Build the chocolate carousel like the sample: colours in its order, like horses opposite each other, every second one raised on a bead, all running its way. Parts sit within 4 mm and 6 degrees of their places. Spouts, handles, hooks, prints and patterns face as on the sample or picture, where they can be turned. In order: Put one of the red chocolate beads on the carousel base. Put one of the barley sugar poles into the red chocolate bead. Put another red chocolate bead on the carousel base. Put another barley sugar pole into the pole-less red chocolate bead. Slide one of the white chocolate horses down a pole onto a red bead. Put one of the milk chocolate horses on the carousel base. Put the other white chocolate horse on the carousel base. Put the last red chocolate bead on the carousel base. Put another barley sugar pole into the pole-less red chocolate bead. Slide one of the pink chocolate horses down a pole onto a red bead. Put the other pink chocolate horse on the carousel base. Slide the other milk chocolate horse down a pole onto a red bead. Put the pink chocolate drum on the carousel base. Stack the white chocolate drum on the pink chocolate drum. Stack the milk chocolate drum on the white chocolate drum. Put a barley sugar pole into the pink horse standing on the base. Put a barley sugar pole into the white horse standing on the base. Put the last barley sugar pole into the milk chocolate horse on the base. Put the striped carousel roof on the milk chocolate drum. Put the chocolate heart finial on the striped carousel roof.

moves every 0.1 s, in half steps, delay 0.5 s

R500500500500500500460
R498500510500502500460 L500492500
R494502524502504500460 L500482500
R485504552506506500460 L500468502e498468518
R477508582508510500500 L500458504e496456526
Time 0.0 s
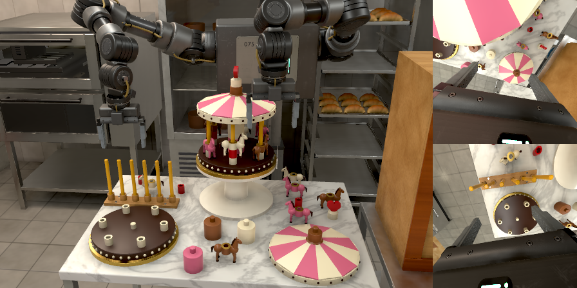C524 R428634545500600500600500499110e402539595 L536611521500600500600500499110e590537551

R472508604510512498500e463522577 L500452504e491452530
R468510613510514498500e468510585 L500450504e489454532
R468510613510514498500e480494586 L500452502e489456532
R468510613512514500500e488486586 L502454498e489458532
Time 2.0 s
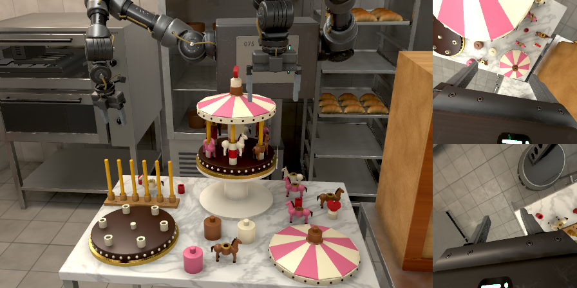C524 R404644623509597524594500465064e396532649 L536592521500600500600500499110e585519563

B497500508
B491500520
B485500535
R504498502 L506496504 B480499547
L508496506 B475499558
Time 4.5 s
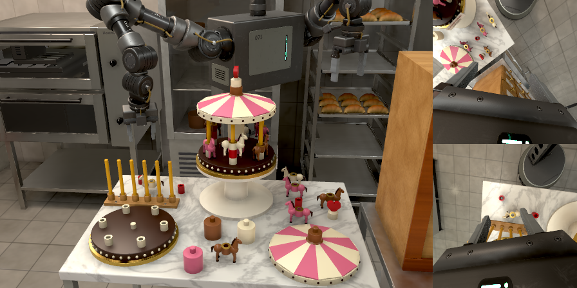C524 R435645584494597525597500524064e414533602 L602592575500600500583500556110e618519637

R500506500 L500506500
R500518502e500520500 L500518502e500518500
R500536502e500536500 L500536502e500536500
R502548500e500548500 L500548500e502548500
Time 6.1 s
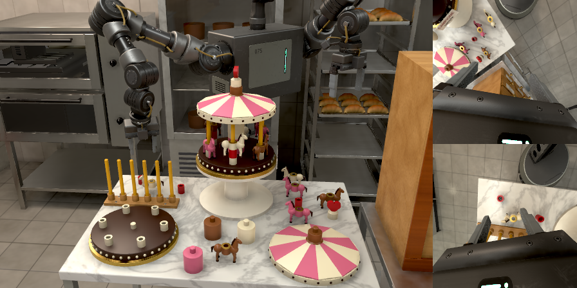C524 R435657585494597525597500524064e414545602 L602605576500600500583500556110e618532637

R482582528500498500500
R482582526
R486570522
R490554518
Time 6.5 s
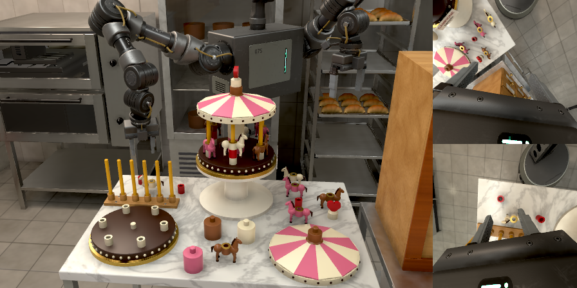C524 R434658586494597525597500524047e413546602 L601605575500600500583500556110e618532637

R494536514
R498522508
R498510504
hold
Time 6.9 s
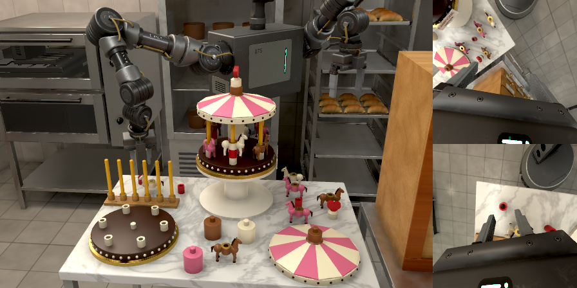C524 R430673591494597525597500525042e410555599 L601605575500600500583500556110e618532637

hold
hold
hold
hold
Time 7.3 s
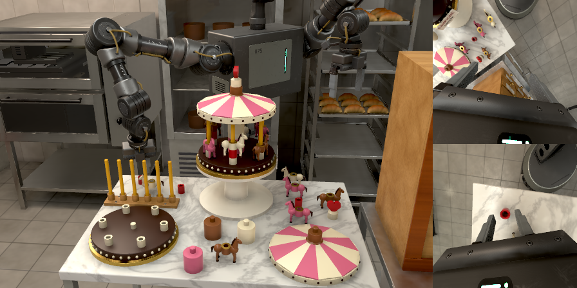C524 R429681593494597525597500525042e409561596 L601605575500600500583500556110e618532637

R502510500
R500520500
R500532500
R500538498
R502534500
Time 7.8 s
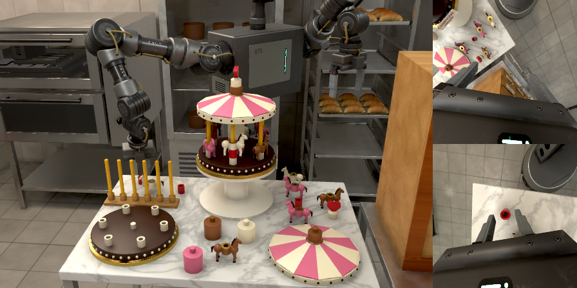C524 R429682594494597525597500525042e409561596 L601605575500600500583500556110e618532637

R500522502
R500510500
R500504500
hold
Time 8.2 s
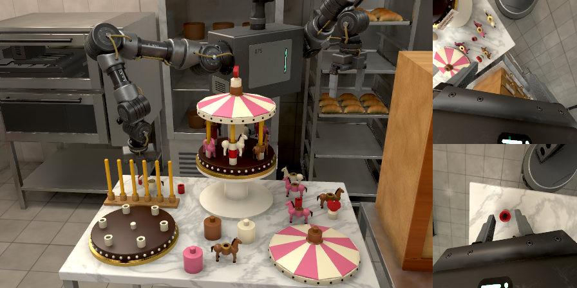C524 R429687594494597525597500525042e409564594 L601605575500600500583500556110e618532637

R500500500500500500478
hold
hold
hold
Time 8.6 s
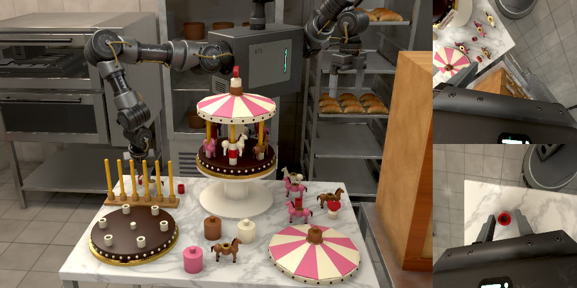C524 R429691594494597525597500525042e409569592 L601605575500600500583500556110e618532637

hold
hold
R502482500
R502460500
R500428500
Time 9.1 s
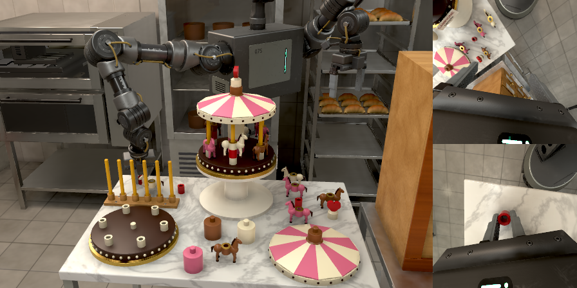C524 R429691594494597525597500525023e409569592 L601605575500600500583500556110e618532637

R500402502
R500386502
R500380502
R500380500500498500500
R500382496500496500500
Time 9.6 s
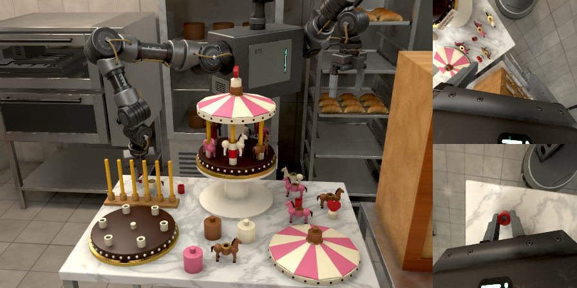C524 R429687593494597525597500525023e409566593 L601605575500600500583500556110e618532637

R498390482500486500500
R497406468502476500500
R495442454502466500500
R493474446502460500500
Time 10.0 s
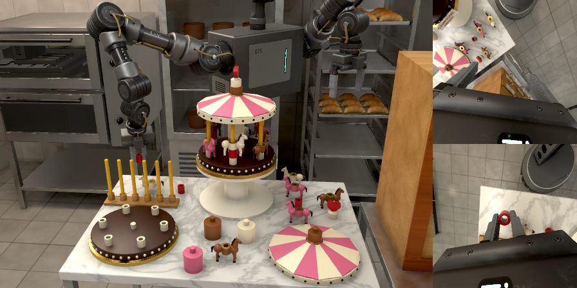C524 R429666593494597525597500525023e412547603 L602605575500600500583500556110e618532637

R491500444500458500500
R491510444500458498500
R493512446500458498500
R493510446500460500500
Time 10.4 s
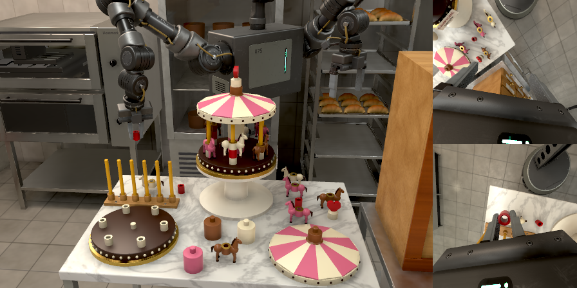C524 R428644590491597524594501533022e420530613 L602605576500600500583500556110e618532637

R495508446498460502500
R495508444498458502500
R495510444500458500500
R493510444500458500500
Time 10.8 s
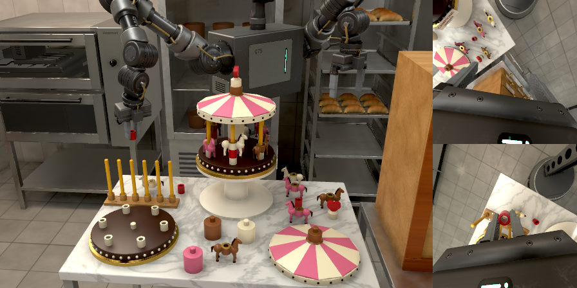C524 R427641579485597521581500559022e423530607 L602605575500600500583500556110e618532637

R493510444500458500500
R495510444498460500500
R495510444498460500500
R495510446500458500500
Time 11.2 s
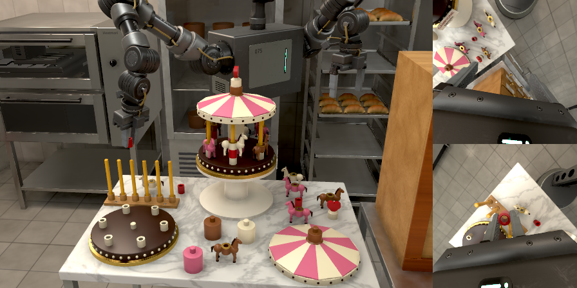C524 R426643568479597516561500580022e424533599 L602605575500600500583500556110e618532637

R495508444500458500500
R495508444500460500500
R495510444498458500500
R497510444498458500500
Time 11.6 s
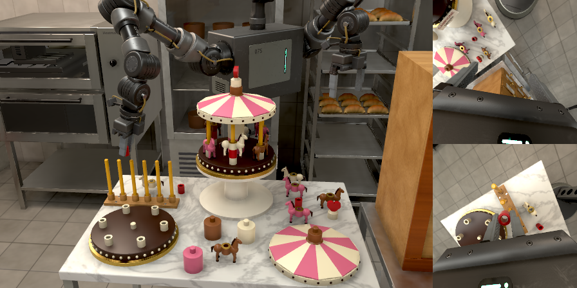C524 R425645556476597509535500594022e426536593 L601605575500600500583500556110e618532637

R497508446498460500500
R497508446500460500500
R497510444500458500500
R497510444500458500500
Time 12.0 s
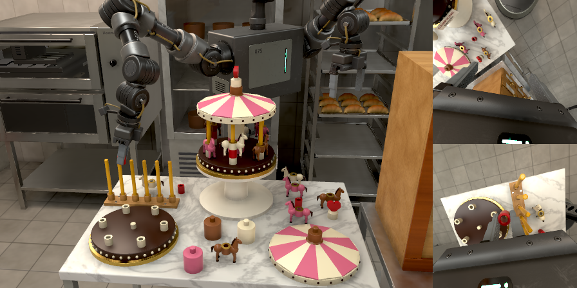C524 R424647545474597502507499600022e427539587 L602605575500600500583500556110e618532637

R497510444498458500500
R497508444498458500500
R497508444498458500500
R497510446500460500500
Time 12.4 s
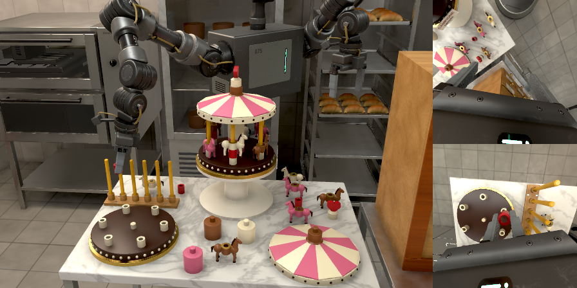C524 R424649534475597494478500597022e428542583 L601605575500600500583500556110e618532637

R497510446500460500500
R497510444498458500500e514514476
R499508444498458500500
R499508446498458500500
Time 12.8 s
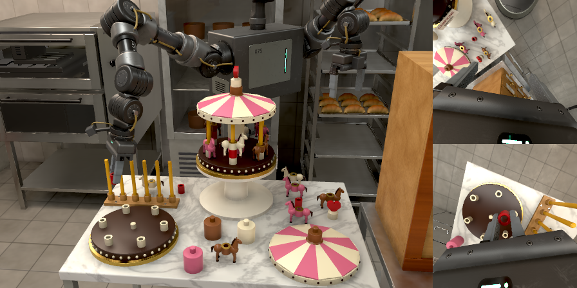C524 R423651522478597487450500586022e429545579 L601605575500600500583500556110e618532637

R497510446500458500500
R497520446500460500500
R499542448500462500500
R499564454498466500500
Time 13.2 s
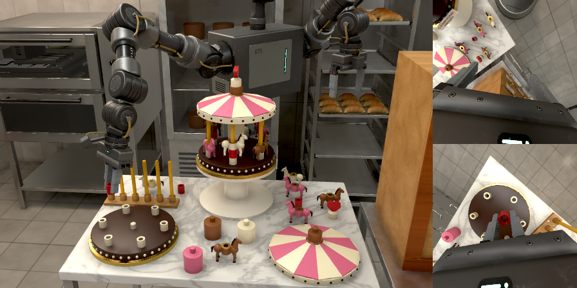C524 R423654511483597482427500569022e432549574 L601605575500600500583500556110e618532637

R499572470498476500500
R498570484498486500500
R500552494
R500532500
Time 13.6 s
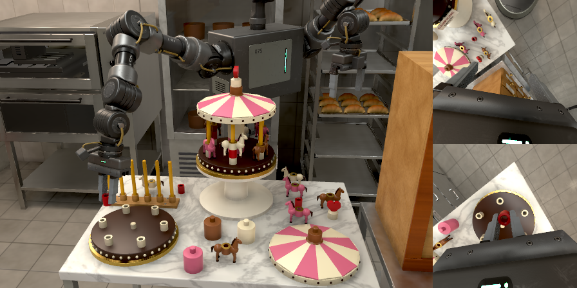C524 R423656499489597478410500544022e435554568 L602605575500600500583500556110e618532637

R502514502
hold
hold
hold
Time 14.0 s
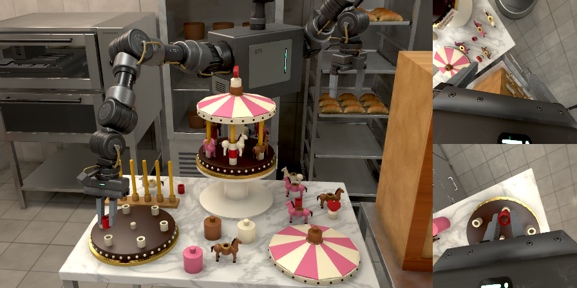C524 R423670492493597476404500527022e437565562 L601605575500600500583500556110e618532637

R498504502
R498510502
R498514502
R500512500
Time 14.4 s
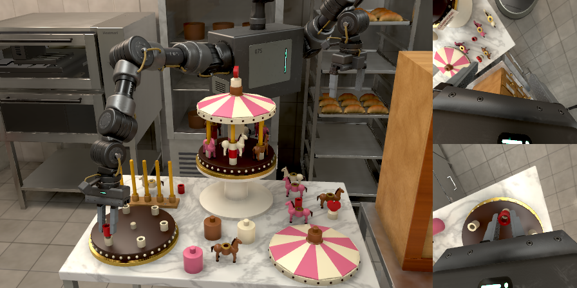C524 R423674492493597475404500527022e437569561 L602605575500600500583500556110e618532637

hold
hold
hold
R500500500500500500513
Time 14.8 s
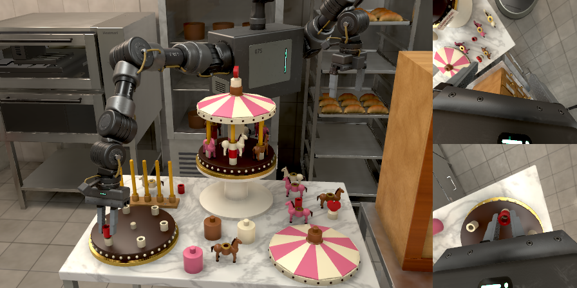C524 R422676492493597475404500527022e437569561 L601605575500600500583500556110e618532637

hold
hold
hold
hold
hold
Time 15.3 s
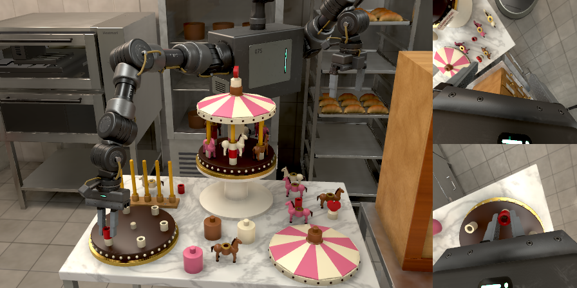C524 R422677492493597475404500527022e437571560 L602605575500600500583500556110e618532637

hold
hold
R500498502
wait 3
R502484502
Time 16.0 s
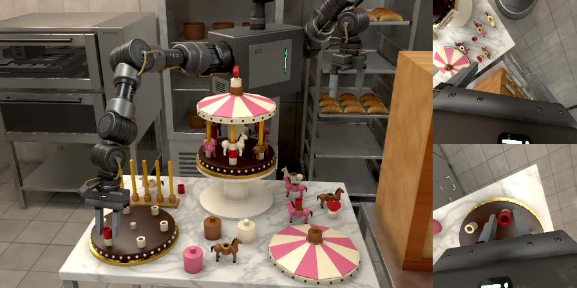C524 R422677492493597475404500527035e438571560 L602605575500600500583500556110e618532637

R502466502
R502436506500496500500
R502414516500492502494
R507406536500482502500
R509418560500474500500
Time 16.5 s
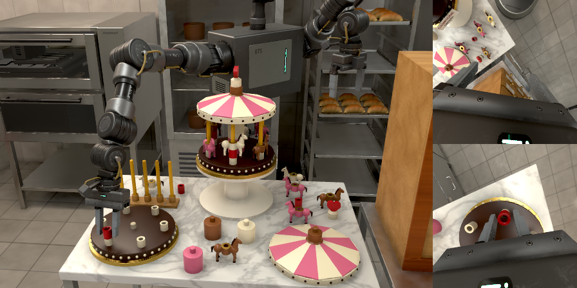C524 R422677492493597475404500527035e437571561 L601605575500600500583500556110e618532637

R511444578502466500500
R511468584502464500500
R511484584502462500500e483448556
R513486584502460500500e487452554
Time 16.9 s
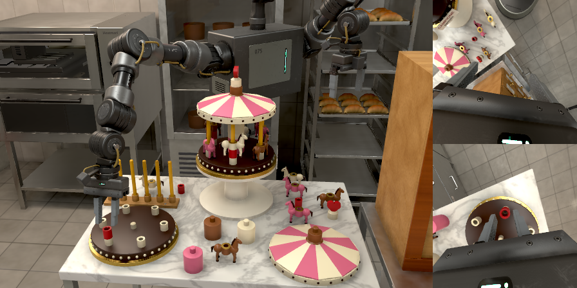C524 R423666494494597475403500524035e436562564 L601605575500600500583500556110e618532637

R513488584502460500500e491454552
R514486586500462498500e493458552
R512486586500462498500e495460550
R512486586502462500500e497462550
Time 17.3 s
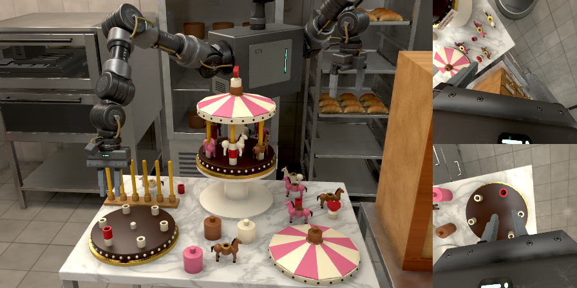C524 R424653508499596474400499503029e430547577 L602605576500600500583500556110e618532637

R513486584502462500500e499464548
R513488584502462500500
R513488582500462500500
R511490578500464500500
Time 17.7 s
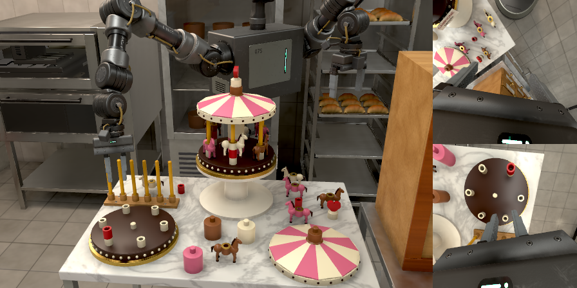C524 R426651525506597475403499476029e428538588 L602605575500600500583500556110e618532637

R509494566500470500500
R507502552502476500500
R505508534502484498500
R504512518502490498500
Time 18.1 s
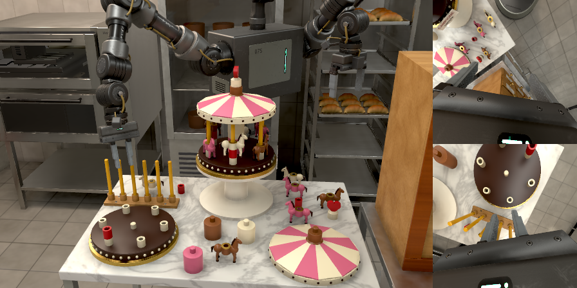C524 R428648542512597477413499451029e427530598 L601605575500600500583500556110e618532637

R500508508
hold
hold
hold
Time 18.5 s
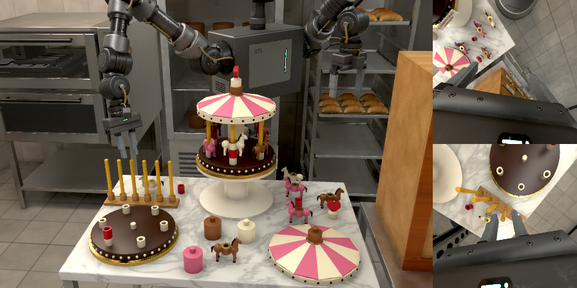C524 R430647556517597480426499433029e427526605 L602605576500600500583500556110e618532637

R502514500
R500530500
R498548500500502500500
R498556500
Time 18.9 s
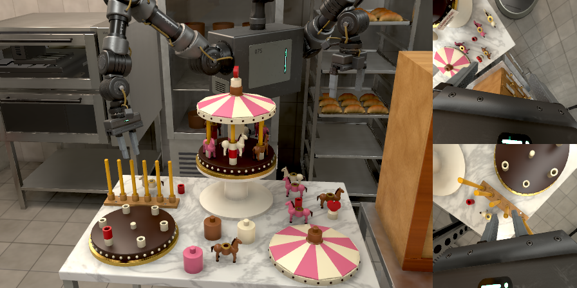C524 R430648558518597482429500430029e426527605 L601605575500600500583500556110e618532637

R500550500
R500534500
hold
R502504502
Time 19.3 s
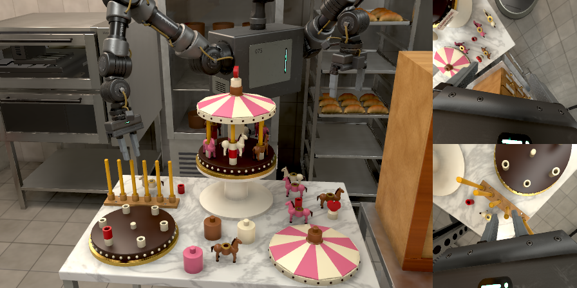C524 R430651558518597482429500430029e425529604 L602605575500600500583500556110e618532637

hold
R502500502500500500480
hold
hold
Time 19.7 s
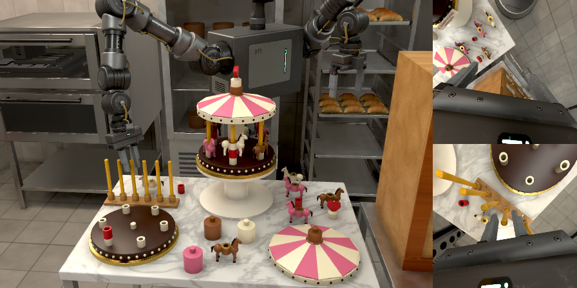C524 R430661558518597482428500430029e421536600 L601605575500600500583500556110e618532637

R500498500
hold
hold
R500500500500500502497
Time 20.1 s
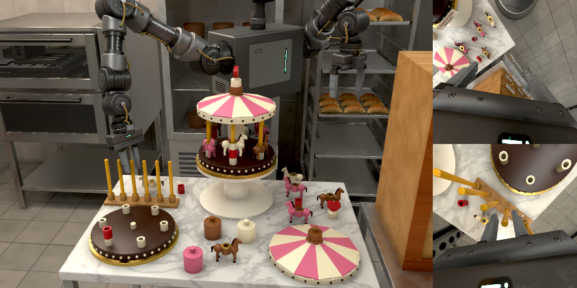C524 R430661558518597482428500430029e421537600 L602605575500600500583500556110e618532637

hold
R500500500500500500500
hold
hold
R502482502
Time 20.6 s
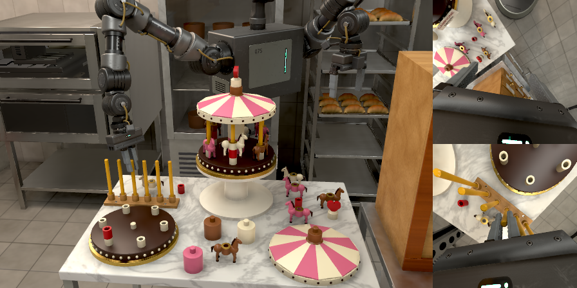C524 R430661558518597482428500430011e421537600 L602605575500600500583500556110e618532637

R502460500
R500426498
R498402492e545432537
R497398468e548440525
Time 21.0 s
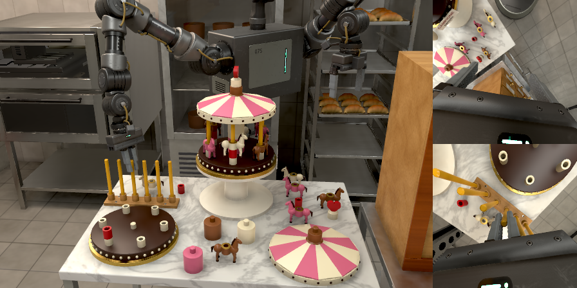C524 R430661558518597482428500430011e421537599 L602605575500600500583500556110e618532637

R493412438e540462501
R490444408e523494468
R486476388e509522444
R484502380e499542428
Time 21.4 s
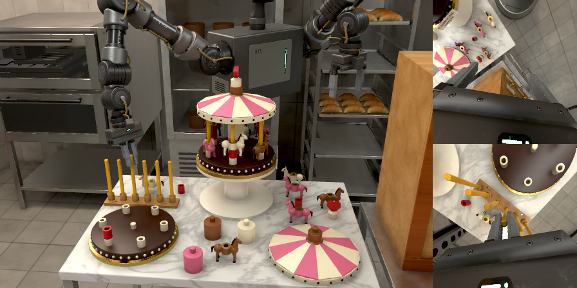C524 R430654558518597482428500430011e424531603 L601605575500600500583500556110e618532637

R482512380e497552422
R486514382e499558420
R486514384e505564420
R486514384
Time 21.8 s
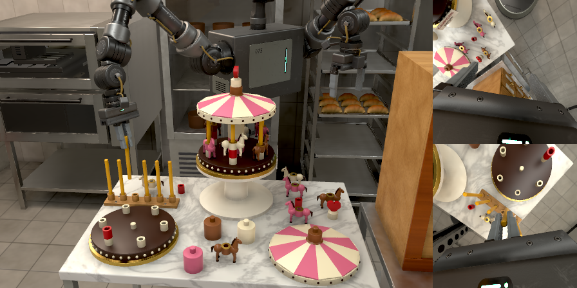C524 R429636547517597481428499430011e432522604 L602605576500600500583500556110e618532637

R486514388498500500500
R488514402
R489512422
R493506446
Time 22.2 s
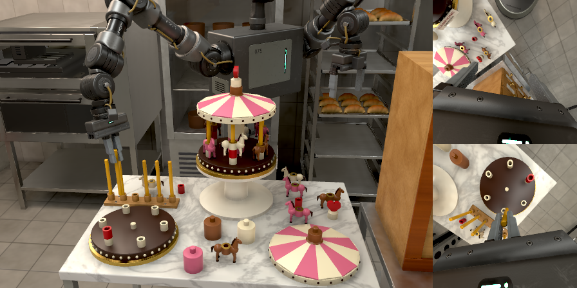C524 R426637522518597482428501430011e432532588 L601605575500600500583500556110e618532637

R495502468
R498498486
hold
hold
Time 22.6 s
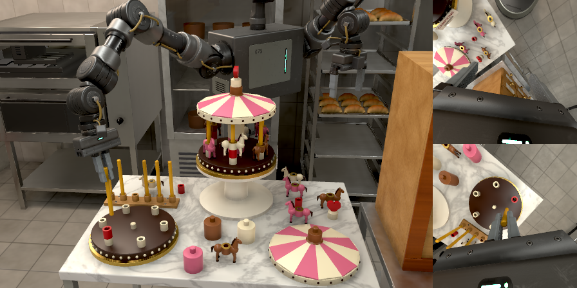C524 R424640500518597482428501430011e435546573 L602605575500600500583500556110e618532637

hold
R500510500
R500518500
R500530500
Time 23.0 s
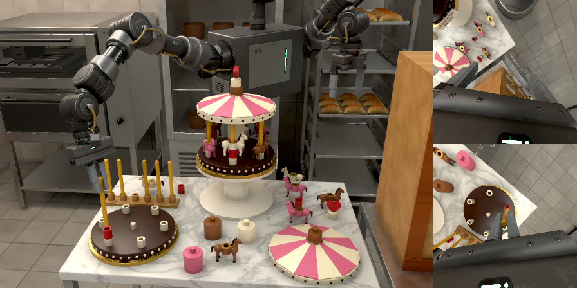C524 R423641492518597482428500430011e438553567 L602605575500600500583500556110e618532637

R500536500
R500546500
R500548500
R500544500
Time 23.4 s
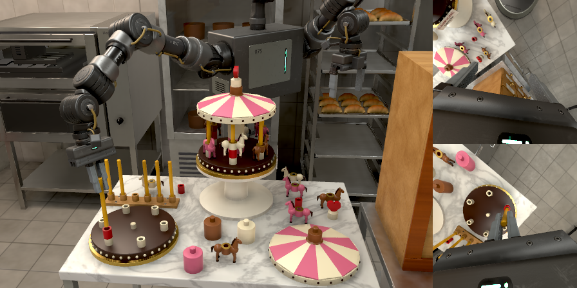C524 R423642492518597482428500430011e437553567 L601605575500600500583500556110e618532637

R500532500
hold
R500504502
hold
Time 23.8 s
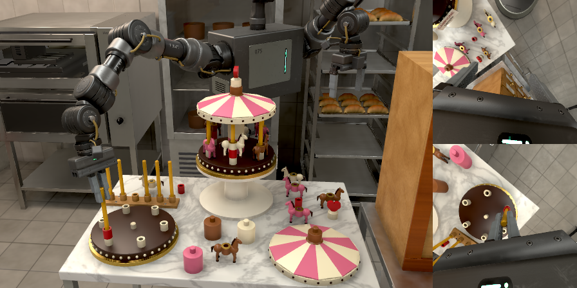C524 R423650492518597482428500430011e437557566 L601605575500600500583500556110e618532637

hold
hold
R500500500500500502513
hold
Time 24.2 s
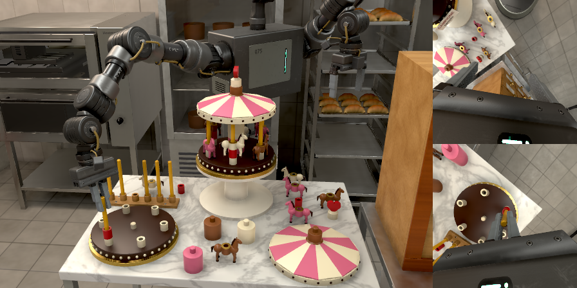C524 R423656492518597482428500430011e436562564 L602605575500600500583500556110e618532637

hold
R502500500
hold
hold
hold
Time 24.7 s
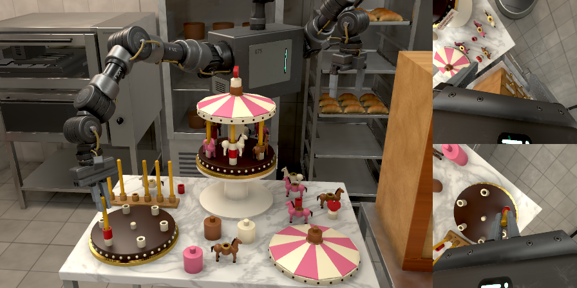C524 R423656492518597481428500430013e436562564 L602605575500600500583500556110e618532637

hold
hold
R500482500502500498518
R500460500
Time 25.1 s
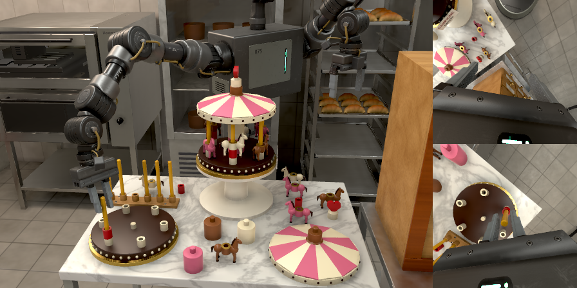C524 R423656492517597481428499430024e436562564 L601605575500600500583500556110e618532637

R502426502
R506404510500496500500
R519396530498490498500
R533412557496484496500
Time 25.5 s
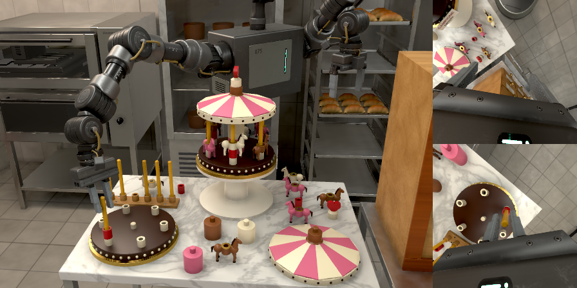C524 R423656492517597481428499430024e436562564 L601605575500600500583500556110e618532637

R545446585496478494500
R552480599494474494500
R558504607494472492500
R560514605496470492500
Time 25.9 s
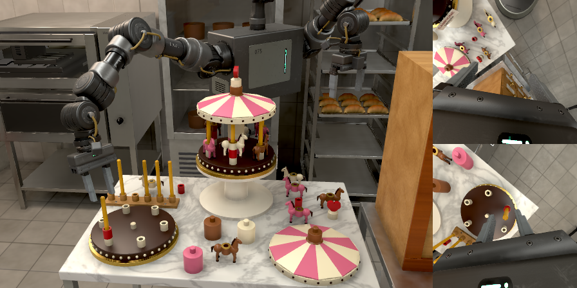C524 R424643492518597482429501430042e437554567 L601605575500600500583500556110e618532637

R560518607496470492500
R562518607496470490500
R562516609496470490500
R560516609498470490500
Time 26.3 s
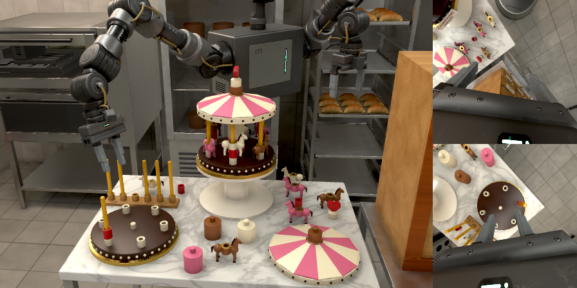C524 R431631507524595482440500420042e435537580 L602605575500600500583500556110e618532637

R560516607498470490500
R560516605498470490500
R560520607498470490500e502486524
R558524607500470490500e500492514
